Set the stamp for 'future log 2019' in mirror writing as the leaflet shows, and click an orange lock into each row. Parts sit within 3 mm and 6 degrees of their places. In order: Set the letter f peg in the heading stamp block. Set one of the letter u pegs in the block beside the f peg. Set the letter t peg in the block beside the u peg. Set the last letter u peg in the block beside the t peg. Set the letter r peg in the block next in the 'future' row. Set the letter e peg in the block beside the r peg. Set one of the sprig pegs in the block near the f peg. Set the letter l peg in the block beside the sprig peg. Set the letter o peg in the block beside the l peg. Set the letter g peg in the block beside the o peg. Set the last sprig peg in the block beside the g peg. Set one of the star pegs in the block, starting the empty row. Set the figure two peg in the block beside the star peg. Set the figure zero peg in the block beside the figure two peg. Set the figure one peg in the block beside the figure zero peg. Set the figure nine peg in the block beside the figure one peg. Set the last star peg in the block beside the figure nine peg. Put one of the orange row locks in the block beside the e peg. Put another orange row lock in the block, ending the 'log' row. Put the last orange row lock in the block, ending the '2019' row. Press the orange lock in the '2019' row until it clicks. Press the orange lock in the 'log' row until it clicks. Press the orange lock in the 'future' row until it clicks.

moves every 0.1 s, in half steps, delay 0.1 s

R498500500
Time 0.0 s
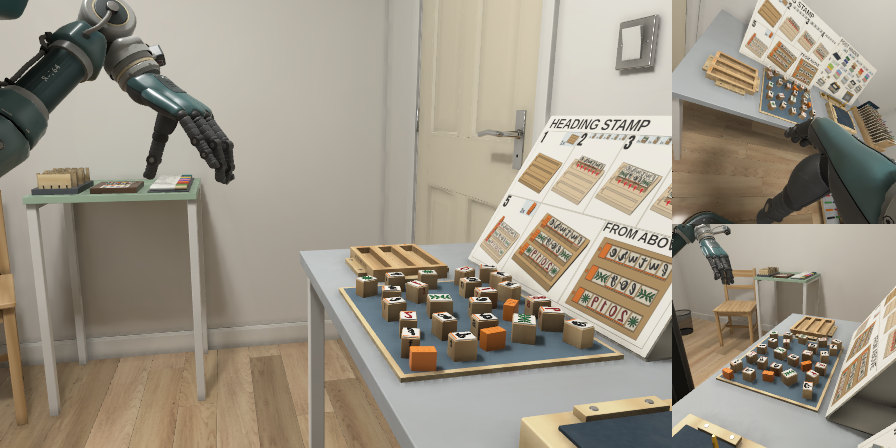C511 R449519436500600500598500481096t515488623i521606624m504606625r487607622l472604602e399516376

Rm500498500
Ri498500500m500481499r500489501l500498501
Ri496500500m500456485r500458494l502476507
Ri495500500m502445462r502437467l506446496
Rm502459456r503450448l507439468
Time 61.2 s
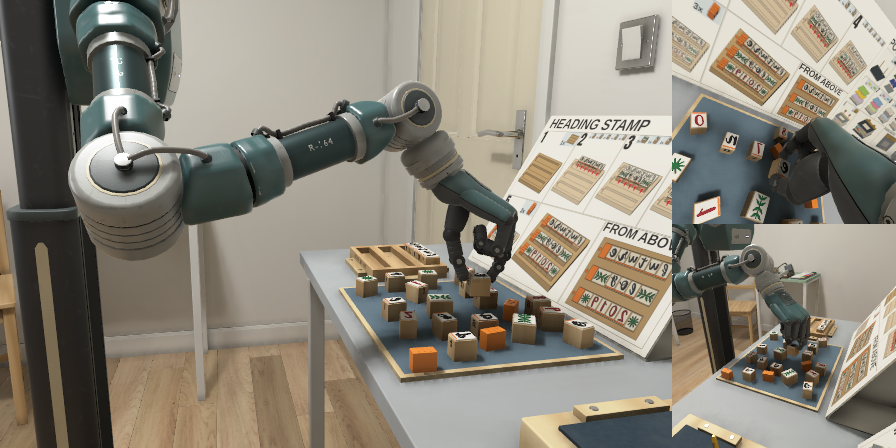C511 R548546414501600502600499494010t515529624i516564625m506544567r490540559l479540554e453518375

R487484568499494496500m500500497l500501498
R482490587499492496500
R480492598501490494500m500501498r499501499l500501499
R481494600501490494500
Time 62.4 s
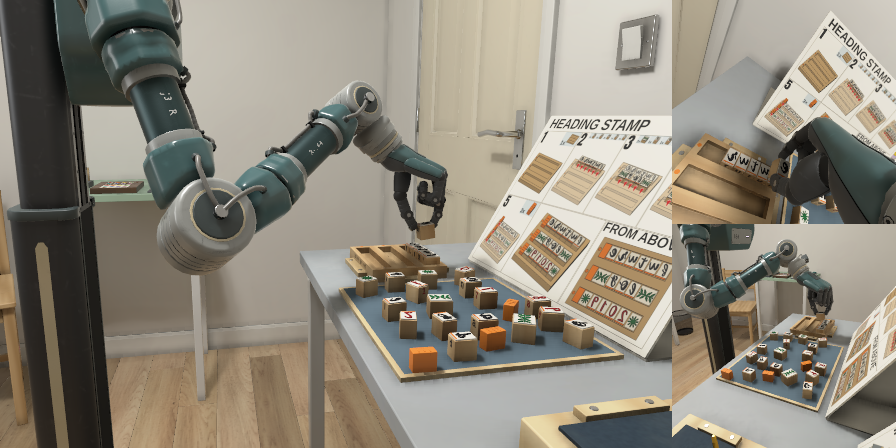C511 R538542471513599503598487514011t515529624i516564625m506545563r490543556l478542551e464533406

R484512576501492494500e504510544
R486516562501494496500e499510535
R488516545502496498500
R494512530502496498500
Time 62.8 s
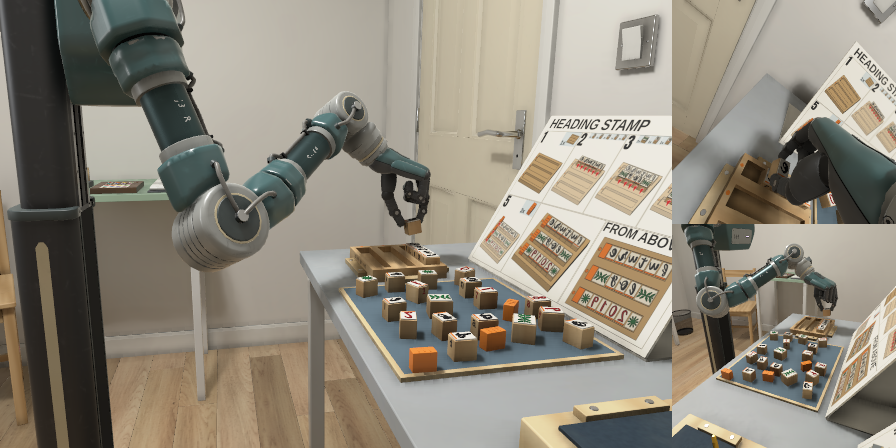C511 R535545487516599505597483519011t515529624i516564625m506545563r490543556l478542551e464535415

R495508515
hold
R498500502
hold
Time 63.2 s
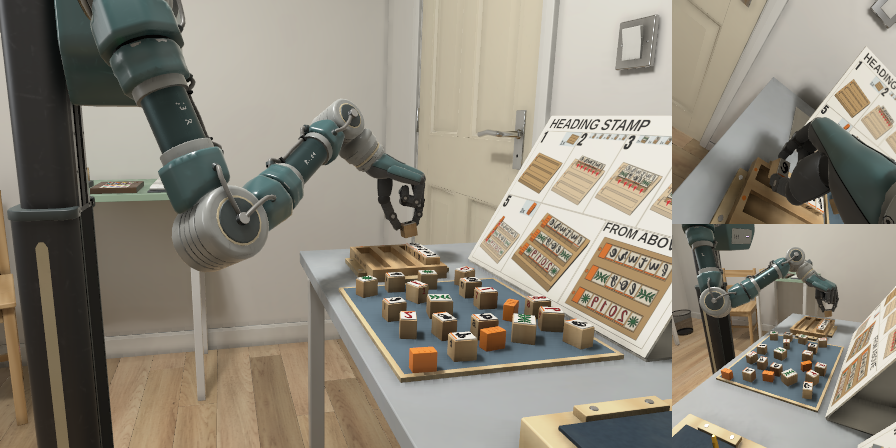C511 R535546489517598505596482520011t515529624i516564625m506545563r490543556l478542551e464535416

hold
R498510500502508500500
R498520500504514499500t503521493
R498522502
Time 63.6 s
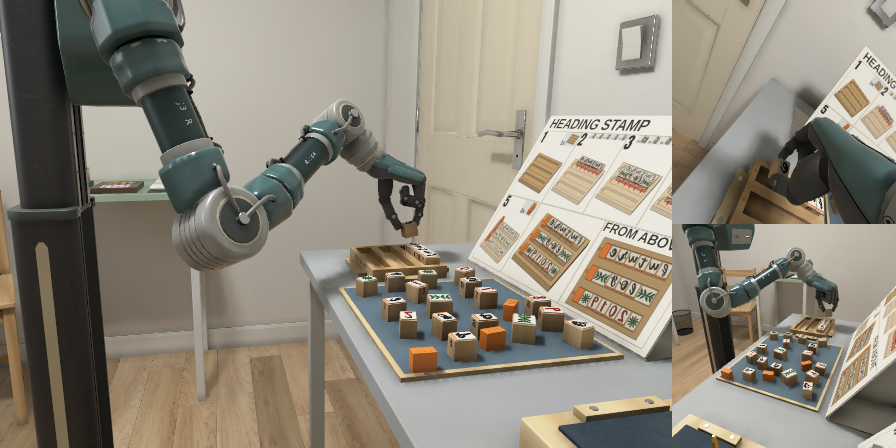C511 R535547489517598506597482516011t515529624i516564625m506545563r490543556l478542551e462536417

R498518502
R498516502
R498512500
R496506499
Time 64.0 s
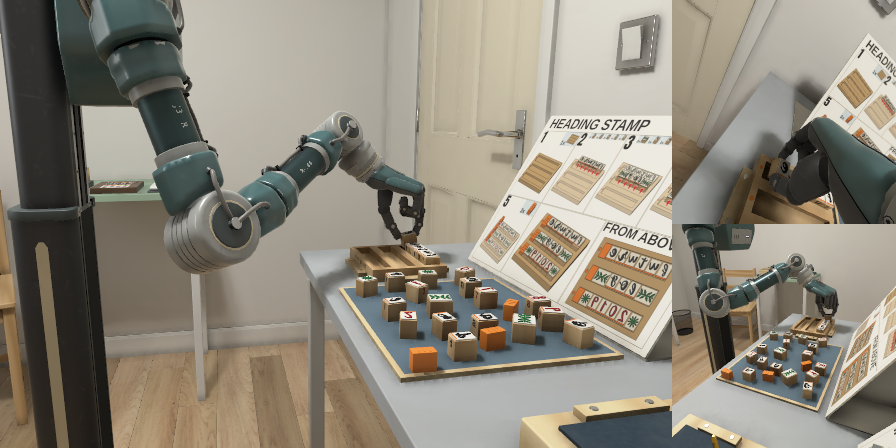C511 R535551489517598506597482514011t516529624i516564625m506545563r490543556l478542551e460537416

R494502499
R498504500498500509500
R506506499496500519500
R510508498494500524500
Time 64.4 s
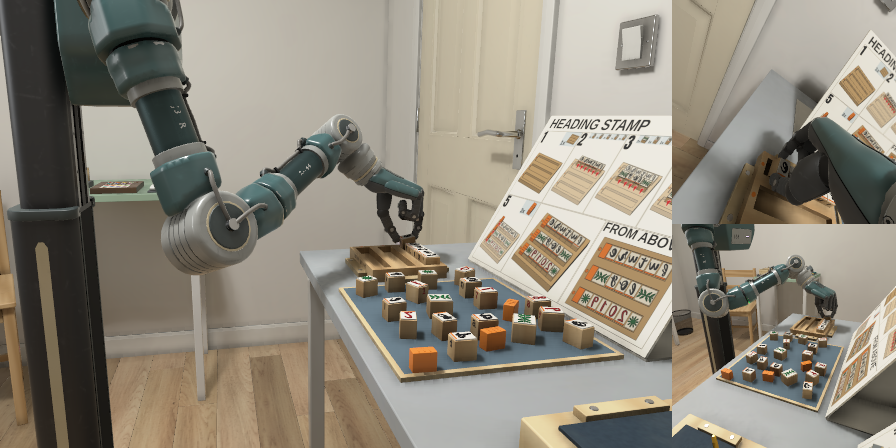C511 R535553489513599505598486514011t516529624i516564625m506545563r490543556l478542551e462536418

R507508497496500519500
R504506497498500511500
R500504498499500504500
R500502498
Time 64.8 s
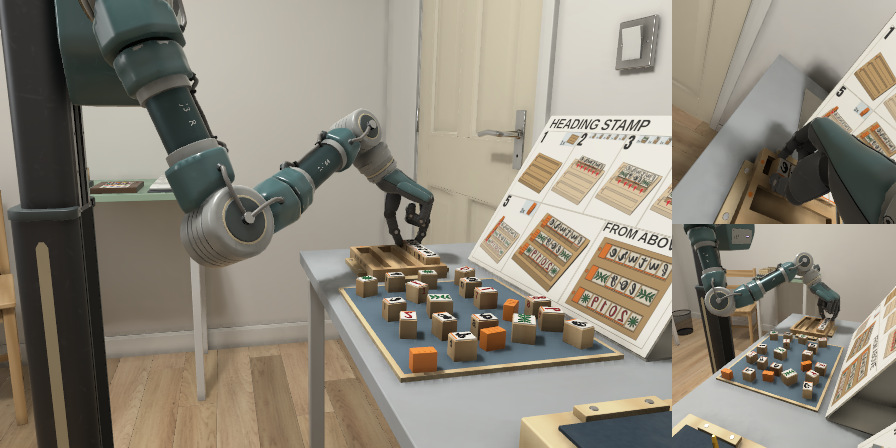C511 R536554488501600503599498514011t516529624i516564625m506545563r490543556l478542551e465535420

hold
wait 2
Rt501511497i501489497
Rt499500500i500499500
Rt500499500i500501500
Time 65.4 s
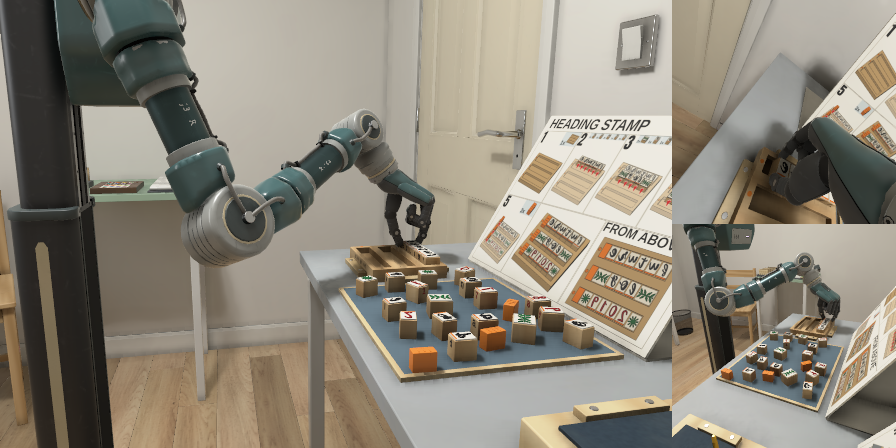C511 R537555488501600503599499514013t516528624i516565626m506545563r490543556l478542551e465535420

Rt500499500i500502500
Rt500498500i500502500
Rt500498500i500502500
Rt500498500
Ri500502500m500499503r500498502l500499502
R496496503t499499500i499501500m500498507r500499504l500499503
R496494503m500498507r500498507l501498506
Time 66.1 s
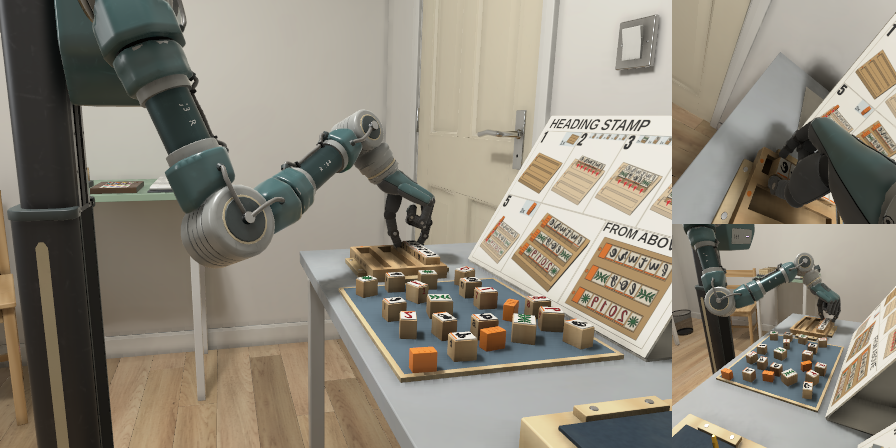C511 R537555488501600502599499514017t516525624i516569626m506544564r490542557l478541552e465535419

R498490502m500499507l501500504
R498486502m500500505r500499503l501500502
R498480500m500501503r500500502l500500502
R498474500m500501502r500500502
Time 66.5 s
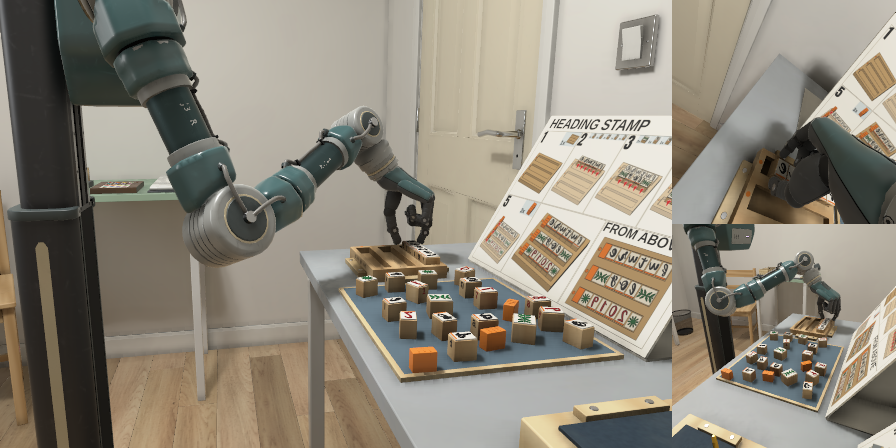C511 R536552488501600503599499514017t515524624i515569626m506543573r490541563l478540556e466535420

R499470496r500500502
R502472489500502500500r500500502l500500501
R505478473500504500500l501500501
R508482456498506500500e506492470
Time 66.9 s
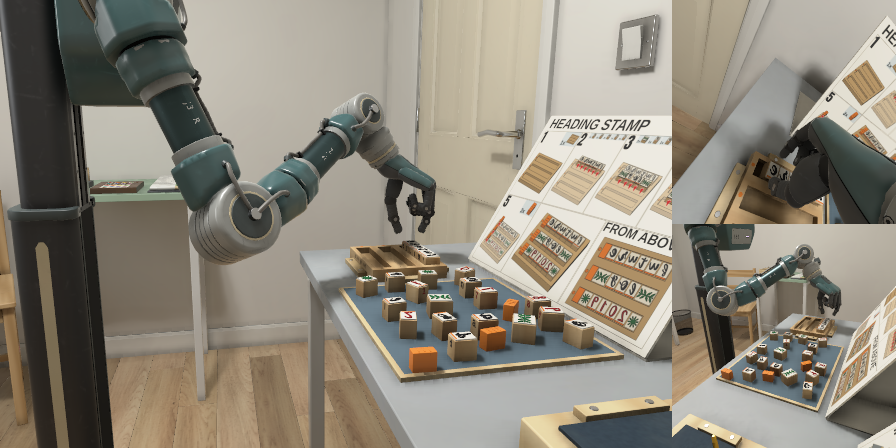C511 R537547486501600503599499513017t515524624i515569626m506544574r490541565l478540558e468534419

R513488432498510500500e501490455
R520494413500514500500l500499501
R521498400500516502500
R521498398500514502500
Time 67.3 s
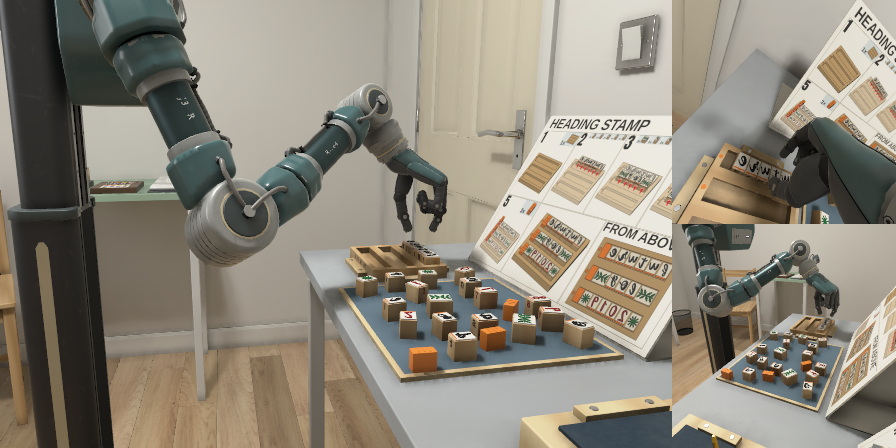C511 R541545467501600502600499503017t515524624i515569626m506544574r490541566l479539559e466532408

R521498398500514500500
R521500398498516500500
R521500400498516500500
R521500400500514500500
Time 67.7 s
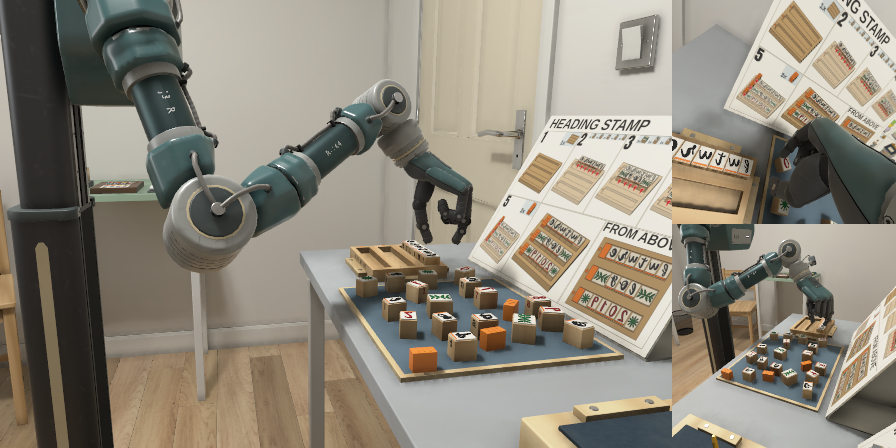C511 R546545447500600502600500493017t515524624i515569626m506544574r490541566l479539560e462529397

R521498398500514500500
R521498396498516500500e486476450
R521498398498516498500
R521498398500516498500
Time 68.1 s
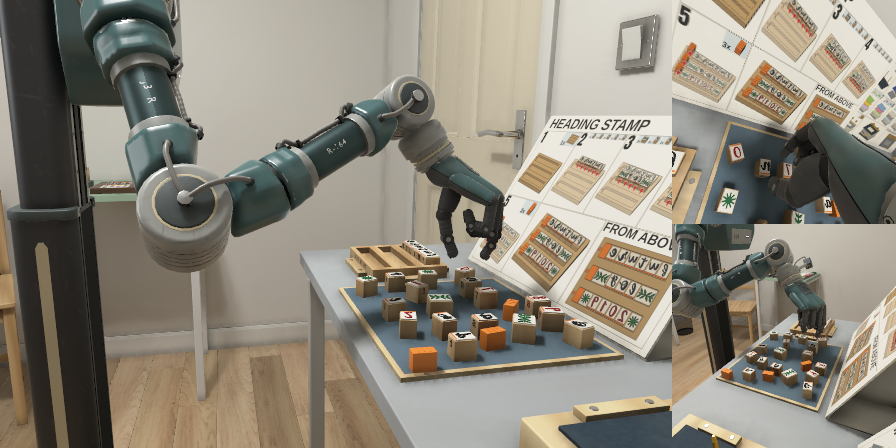C511 R551545425500600502598500482017t515524624i515569626m506544574r490541566l479539560e459525386

R522502402500514500500
R519506409498514500500
R516510424498512500500
R513512438500510500500
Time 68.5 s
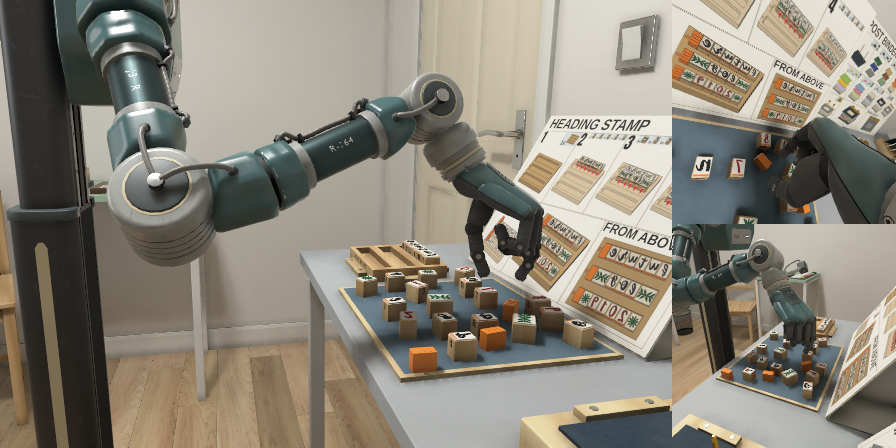C511 R556546404500600502596500472017t515524624i515569626m506544574r490541566l479539560e457521380

R507512454500508500500
R504510471
R501506485
R499502496
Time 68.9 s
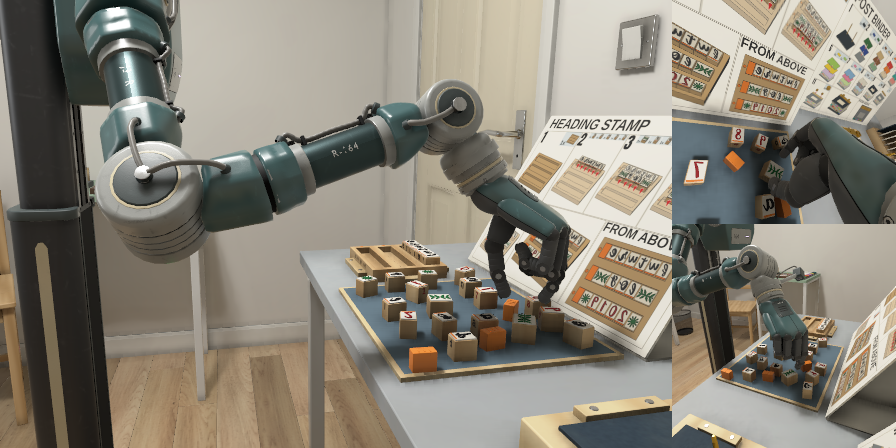C511 R558548395500600502595501468017t515524624i515569626m506544574r490541566l479539560e456520379

hold
hold
hold
R499508504500502498500t500498500i500502500
R497516505
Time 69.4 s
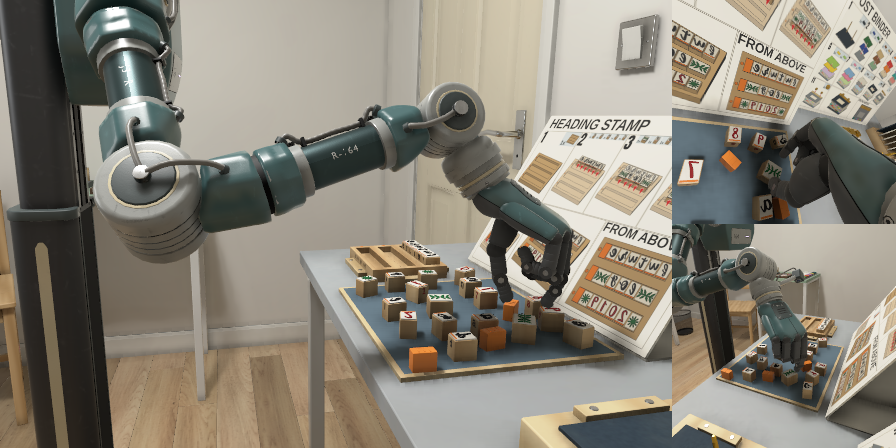C511 R558549394501600502595500468017t515524624i515569626m506544574r490541566l479539560e456521379

R496522503
R498524500
R498522502
R498514502
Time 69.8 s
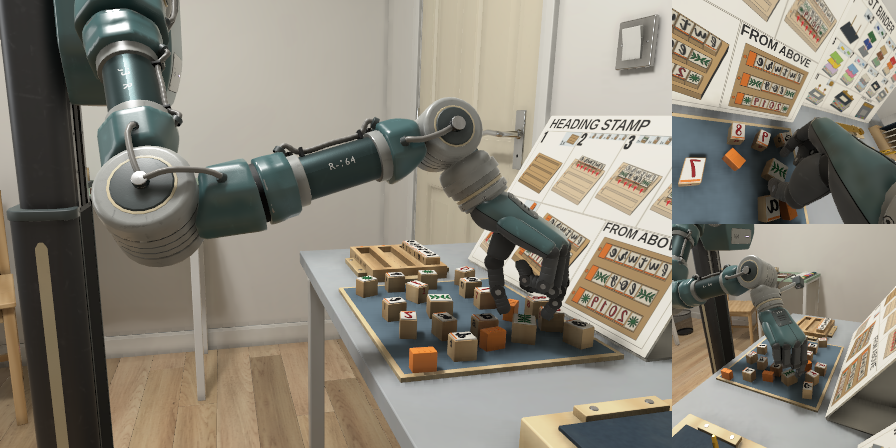C511 R558554395501600502594500467020t515523624i515571626m506544574r490541566l479539560e455522381

R496506503
hold
hold
hold
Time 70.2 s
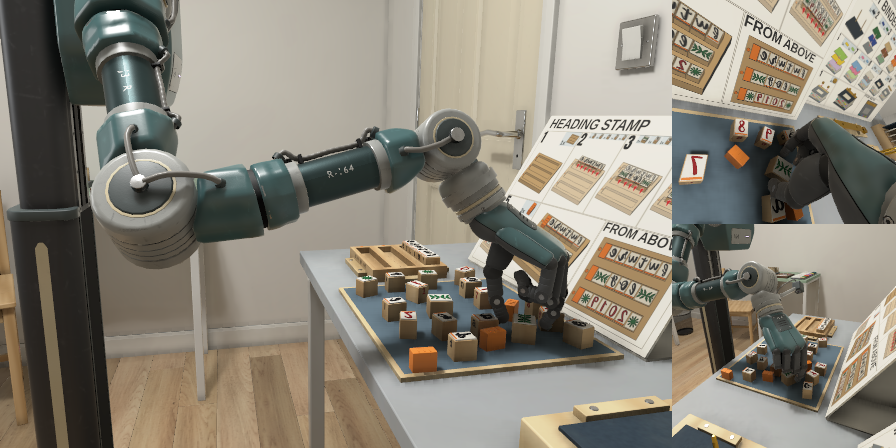C511 R558555395501600502594500467020t515523624i515571626m506544574r490541566l479539560e454522381

Rt500505500i500494500
hold
Rt500505500i500493499
Rt500504500i500493499
Ri500495499
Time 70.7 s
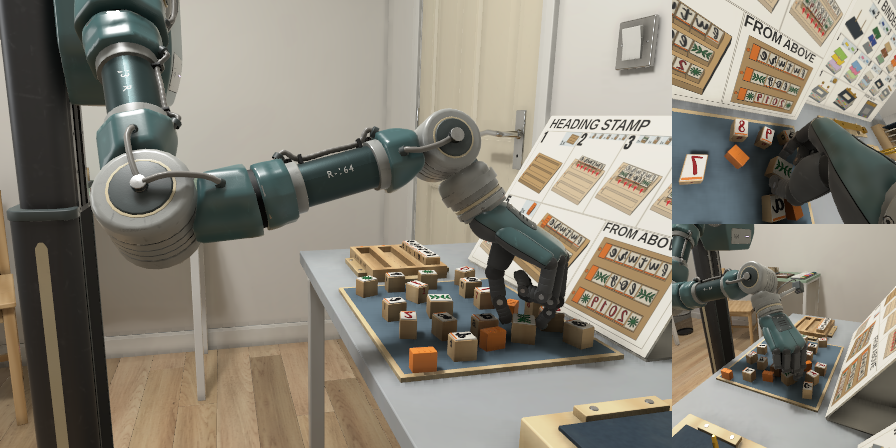C511 R558555395501600502594500467013t515527625i515565626m506544574r490541566l479539560e454522381

Rt501511497i502488497m500500498r500500498l500501498
Rt501519494i503481494m500500497r500500497l501500497
Rt502521493i504479492m500500497l501501497
R498494500t502522493i504478492m500500497r500500497l501501497
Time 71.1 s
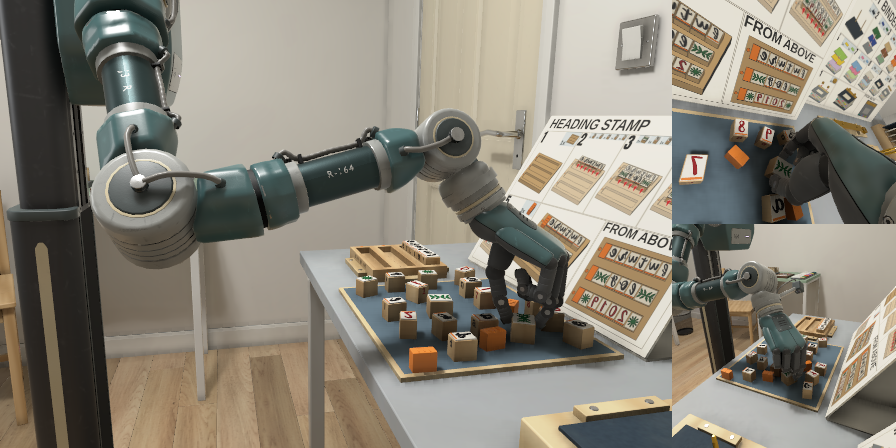C511 R558555395501600502594500467010t515528624i516564626m506544571r490541563l479539557e454522381

R498486500i503478492m500500497r500500497
R498474502m500500497l500500498
R498462502m500500497r500500497l500500498
R497458505
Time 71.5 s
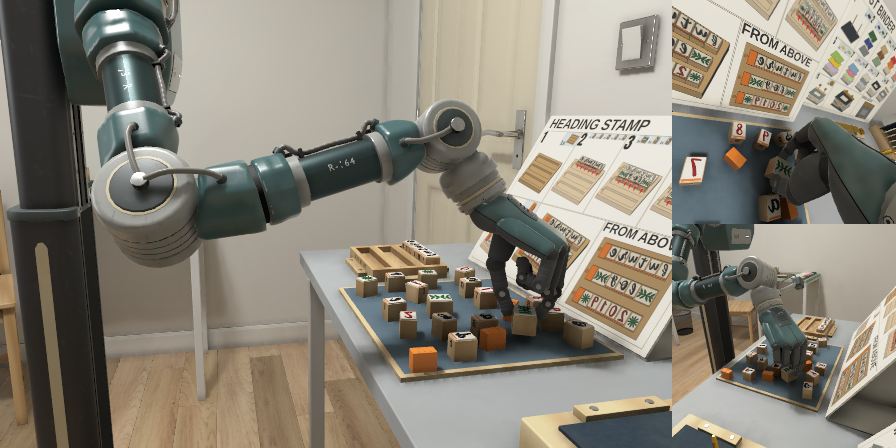C511 R557549395501600502594500467010t515528624i515563625m507544567r490541559l479540554e455521380

R494462513498498498500m500500497r500501497l500501498
R487468529498494498500
R479476547500490498500m500500497l500501498
R470484567499486496500m500501498r499501498
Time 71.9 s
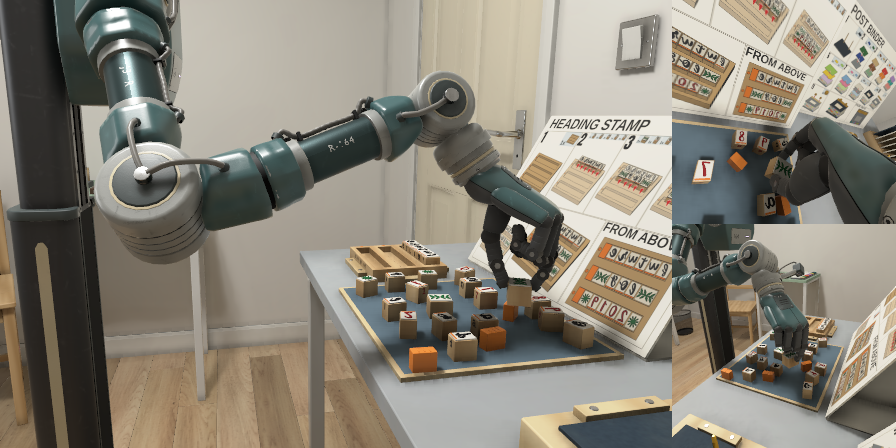C511 R555544401502600501596498471010t515528624i515563625m507544565r490541557l478541552e456521379

R462490587499480494500
R458492598498478492500e483514509
R457494602498478492500e486514513
R457496602500478492500
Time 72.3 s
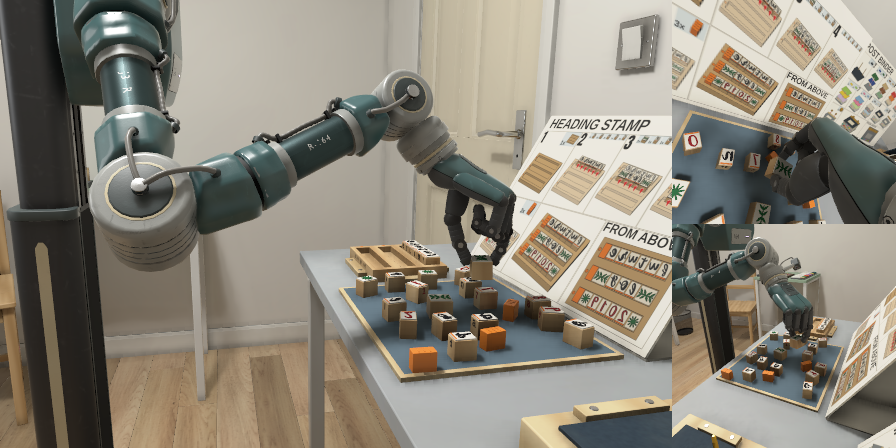C511 R547542420508600500599492486011t515528624i515563625m507545563r490542556l478541551e452524382

R456496600501476494500
R456496600501476494500
R456496600500476492500
R458500598501478494500
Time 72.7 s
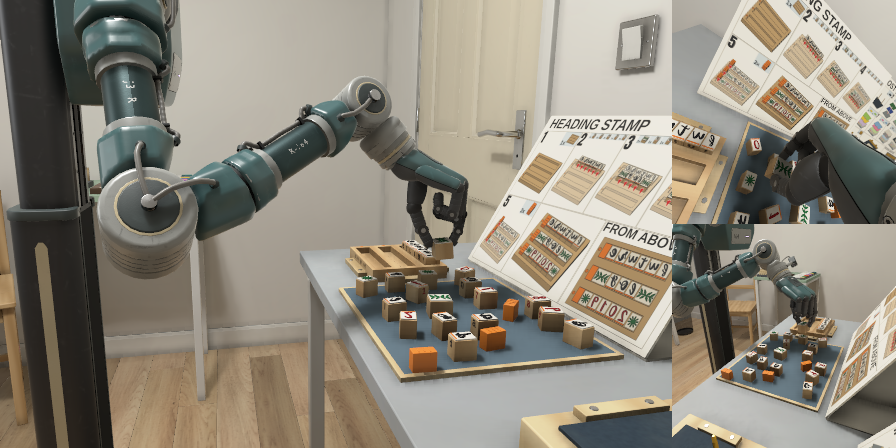C511 R538542442513599502599487503011t515528624i515563625m507545563r490542556l478541551e451528388

R461504591501480494500
R466510578501482494500
R471516563501486496500
R478516545502490498500
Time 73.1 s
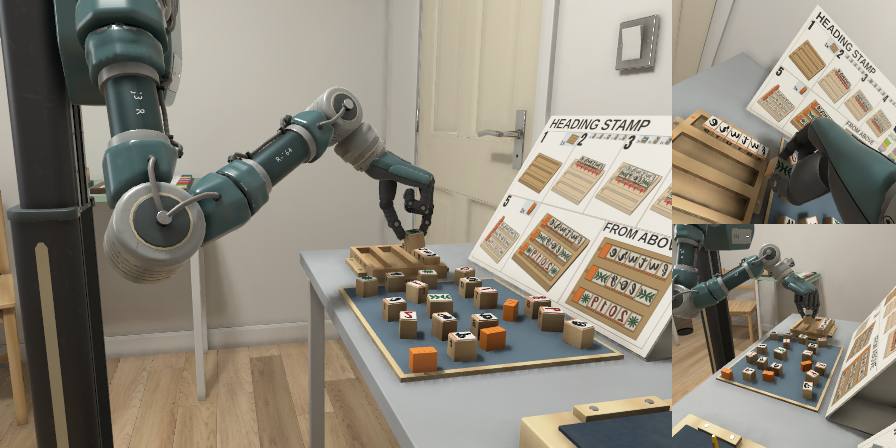C511 R531544459517599504597483516011t515528624i515563625m507545563r490542556l478541551e449532394

R485512529502492498500
R491508516
hold
hold
